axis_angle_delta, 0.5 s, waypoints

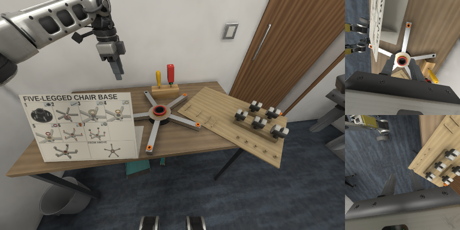R 271 -359 301, 0 0 -100, 99 11 0, 37. L 568 217 304, 0 0 -100, 99 12 0, 39. Base. Head 0 46. Camera 121 1 526, 69 0 -72, 0 -100 0

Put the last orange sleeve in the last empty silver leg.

right position: -0.1 -0.1 0.0; rotation: 0.82 -0.49 -0.29 0.1
left position: 0.1 -0.3 0.0
base: 0.2 0.0 -14.3
